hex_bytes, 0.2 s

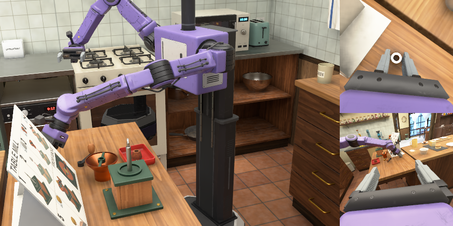R -476 408 1769, 7 7 -99, -100 -1 -7, 94. L -455 624 1164, -44 79 -42, -69 0 73, 33. Base. Camera 650, -1 36 93, 100 2 0

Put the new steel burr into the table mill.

8008008008008008000008027FA7F1800800800C17800800800
